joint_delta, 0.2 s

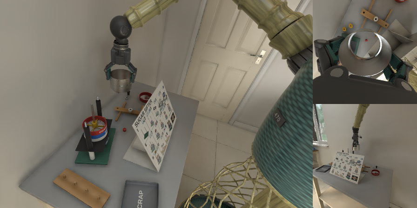R joints 123 32 39 98 -63 -58 -61, 781 -212 331, 0 0 -100, -96 -28 0, 106. Torso joints 799. Base. Camera 488 408 720, 12 -78 -61, -96 -26 14

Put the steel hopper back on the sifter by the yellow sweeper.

R488451531471520491518490 B500500500
